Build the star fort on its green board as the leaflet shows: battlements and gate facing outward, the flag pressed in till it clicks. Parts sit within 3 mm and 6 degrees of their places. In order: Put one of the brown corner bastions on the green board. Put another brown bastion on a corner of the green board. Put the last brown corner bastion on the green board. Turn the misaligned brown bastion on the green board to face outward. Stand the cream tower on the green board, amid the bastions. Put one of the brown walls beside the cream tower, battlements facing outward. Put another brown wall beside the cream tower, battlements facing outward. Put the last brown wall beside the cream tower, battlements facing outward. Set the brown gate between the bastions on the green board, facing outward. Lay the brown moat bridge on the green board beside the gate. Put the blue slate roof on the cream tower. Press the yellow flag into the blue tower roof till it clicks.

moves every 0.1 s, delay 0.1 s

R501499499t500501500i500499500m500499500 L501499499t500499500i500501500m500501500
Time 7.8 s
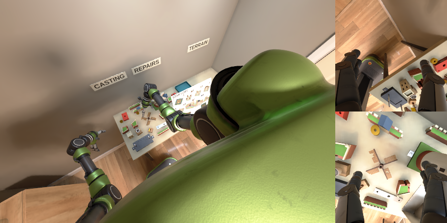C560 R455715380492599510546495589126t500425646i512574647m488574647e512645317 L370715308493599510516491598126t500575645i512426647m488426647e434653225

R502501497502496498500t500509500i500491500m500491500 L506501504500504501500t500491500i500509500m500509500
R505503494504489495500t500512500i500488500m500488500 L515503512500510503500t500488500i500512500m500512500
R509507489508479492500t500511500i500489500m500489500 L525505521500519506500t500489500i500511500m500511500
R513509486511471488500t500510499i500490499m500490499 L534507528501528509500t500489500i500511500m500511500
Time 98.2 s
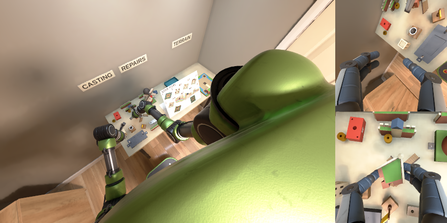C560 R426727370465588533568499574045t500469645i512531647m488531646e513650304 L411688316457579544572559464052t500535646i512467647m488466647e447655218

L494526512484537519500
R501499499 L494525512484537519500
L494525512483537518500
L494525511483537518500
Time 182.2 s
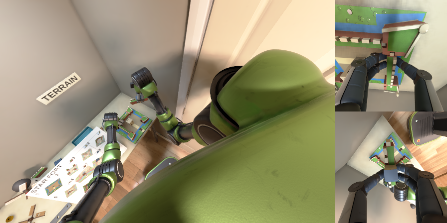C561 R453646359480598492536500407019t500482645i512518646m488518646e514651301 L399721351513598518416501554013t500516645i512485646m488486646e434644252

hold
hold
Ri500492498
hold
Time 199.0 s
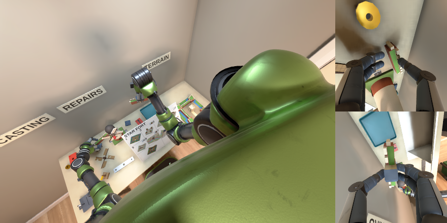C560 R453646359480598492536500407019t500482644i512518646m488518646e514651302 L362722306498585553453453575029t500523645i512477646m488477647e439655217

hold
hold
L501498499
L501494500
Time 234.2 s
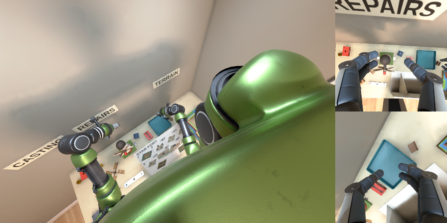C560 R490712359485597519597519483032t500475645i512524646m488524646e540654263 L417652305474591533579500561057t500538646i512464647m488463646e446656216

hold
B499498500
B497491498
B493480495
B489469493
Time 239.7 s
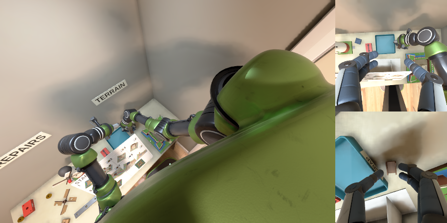C560 R417736338503600494592500540032t500475645i512524646m488524646e497644305 L417652305474591533579500561057t500538646i512464647m488463646e447656215

R502499500
hold
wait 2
R501503499501500501500
R502507499502500501500
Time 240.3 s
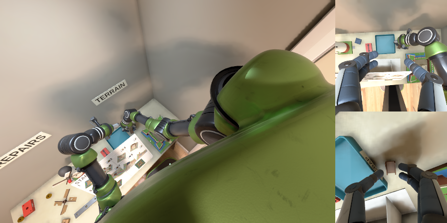C560 R418736338503600494592500540032t500475645i512524646m488524646e498644305 L417652305474591533579500561057t500538646i512464647m488463646e447656215

R502512498503500501500
R502513498503500501500
R501511499
R501508499t500503500i500497500m500496500
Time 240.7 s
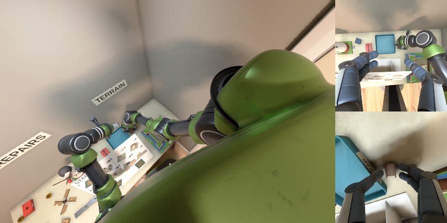C560 R418741338502600497592500540032t500475645i512524646m488524646e497644304 L417652305474591533579500561057t500538646i512464647m488463646e447656215

R501505499i500496500
R501502499t500503500m500496500
Rt500503500i500496500m500496500
Rt500503500i500496500m500496500
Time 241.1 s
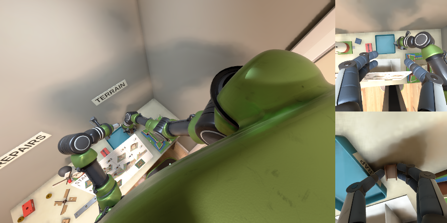C560 R418742338502600497592500540025t500478645i512520646m488520646e496643305 L417652305474591533579500561057t500538646i512464647m488463646e447656215

Rt500504500
Rt500501500i500499500m500499500
Rt500505499i500497499m500497499
Rt500507497i500495498m500494498
hold
Rt500508497i500493498m500493498
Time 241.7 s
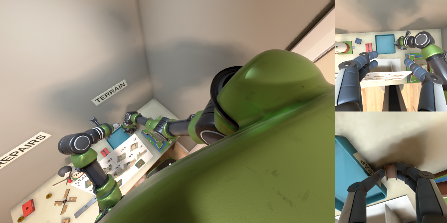C560 R418742338502600497592500540022t500480645i512519646m488519647e496643305 L417652305474591533579500561057t500538646i512464647m488463646e447656215

hold
hold
R501491499 L495504498499505506500
R503481499501497501500 L489510496497512512500
R510470498503485503500 L480517494494520521500
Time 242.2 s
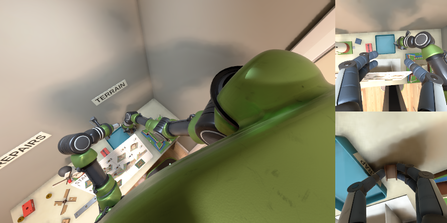C560 R418742338502600497592500540022t500480644i512519646m488519647e497644305 L417652305473590534580501560057t500538646i512464647m488463646e447656215

R519464497506472504500 L474522492492526526500
R527463496508461505500 L469525491491530530500
R532464496510457505500 L468527490489532530500
R536467495511456505500 L467527490488533530500
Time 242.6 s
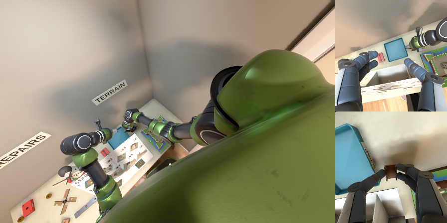C560 R422731337497600503579500561022t500480644i512519646m488519647e506649300 L408659303459584536589528536057t500538646i512464647m488463646e448656213

R539471494512455505500 L466526490487534529500
R542476493512455505500 L466526490485534527500
R545481493512455504500 L467525490484535526500
R548487491512455504500 L467523490482535525500
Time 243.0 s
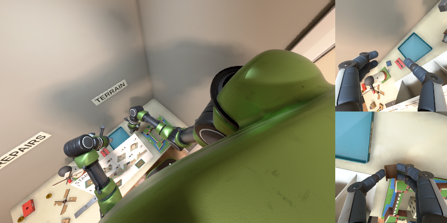C560 R436720336485598513534492594022t500480644i512519646m488519647e519654292 L395668300447573543578562491057t500538646i512464647m488463646e449656210

R551492490513456503500 L467522490481535524500
R552496488513456503500 L467521489480535522500
R552498486514456502500 L468520489478534521500
R550499484514456500500 L468519489477534521500
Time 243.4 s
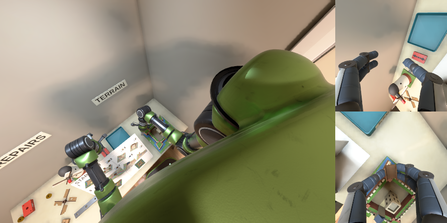C560 R452717333473595518485478596022t500480644i512519646m488519647e531656283 L383676297447569550548573451057t500538646i512464647m488463646e449656211

R548499482514456498500 L468518490477534521500
R546499481514456496500 L468518490476534520500
R545499480513456494500 L468517490476534520500
R543499480512456492500 L469516490475534520500
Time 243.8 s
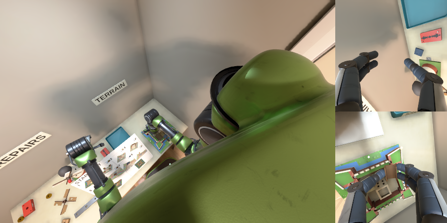C560 R467717328465592517441464572022t500480644i512519646m488519647e543655273 L372682294451570552506562422057t500538646i512464647m488463646e448656212

R542499480511456491500 L469515490475534519500
R541500480510456489500 L469514491474534519500
R541501481509456488500 L469514491474533519500
R540504483507456486500 L470514491473533519500
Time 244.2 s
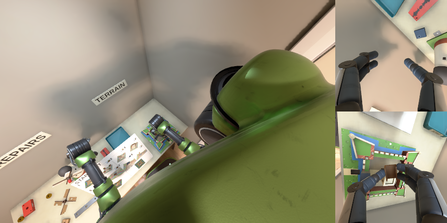C560 R481717321468594512411466529022t500480644i512519646m488519647e553653266 L361688291455575549462534414057t500538646i512464647m488463646e447656213

R539506484506456486500 L471514491473532518500
R537510486505456485500 L471513491472532518500
R535514488504456485500 L472513492472531517500
R531519492504456485500 L476511492475527516500
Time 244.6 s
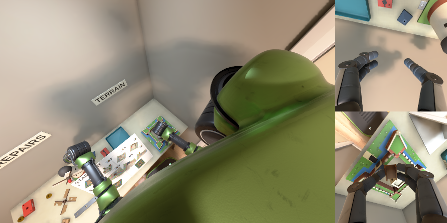C560 R493719317477597505404478485022t500480644i512519646m488519647e559651263 L352692288457580542432502426057t500538646i512464647m488463646e446656214

R527524494503457486500 L480509494479522513500
R520527497503462489500 L488505496487514509500
R514528499502470491500
R508527499502481495500
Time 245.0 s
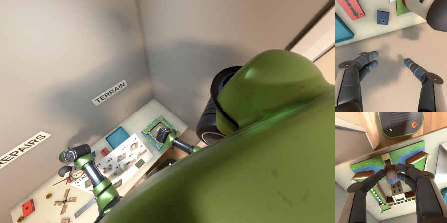C560 R503728314493600501423495437022t500480644i512519646m488519647e566649263 L345696286455583533417473452057t500538646i512464647m488463646e445656214

R504524499
R502518499
R501512499
hold
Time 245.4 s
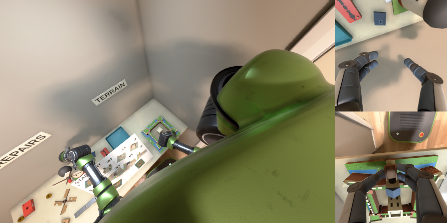C560 R504735315496600502431498428022t500480644i512519646m488519647e566649264 L345696286454583533416472453057t500538646i512464647m488463646e445656214

hold
hold
R500500500
hold
hold
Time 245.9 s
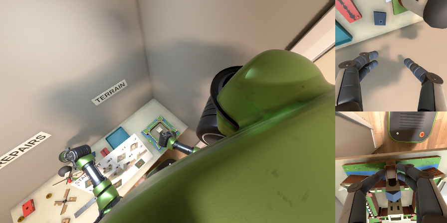C560 R504736315496600502431498428022t500480644i512519646m488519647e566649264 L345696286454583533416472453057t500538646i512464647m488463646e445656214

hold
Rt500507499i500493498m500492498
hold
hold
L502499499
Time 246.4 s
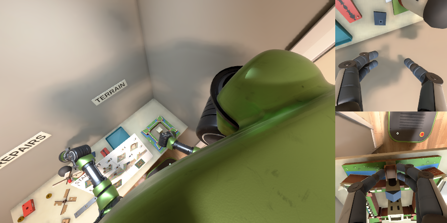C560 R504736315496600502431498428022t500479645i512518646m488518647e566649264 L345696286454583533416472453057t500538646i512464647m488463646e445656214

hold
hold
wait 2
R499500500 L500499500
R497501502501500499500
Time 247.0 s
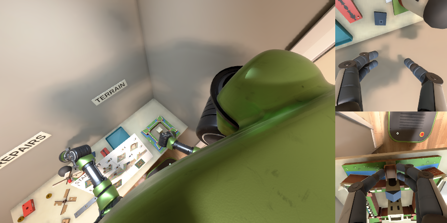C560 R504736315496600502431498428022t500479645i512518646m488518647e565649264 L345696286454583533416472453057t500538646i512464647m488463646e446656214

R495501503
R495502503
R495502503501500499500
R496503502 L501499499
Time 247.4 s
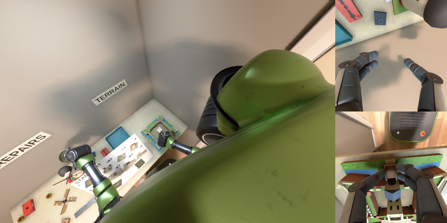C560 R503737316497600502431500428022t500479645i512518646m488518647e564650265 L345696286454583533416472453057t500538646i512464647m488463646e445656214

R498505501
R500506500
R501507499
R501507499
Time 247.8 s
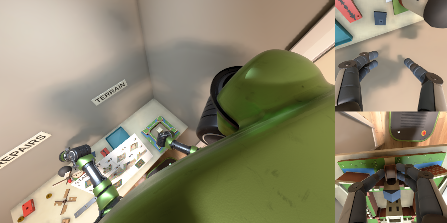C560 R502738316498600503431501428022t500479645i512518646m488518647e562651266 L345695286454583533416472453057t500538646i512464647m488463646e445656214

hold
R501503499
hold
hold
R501501499
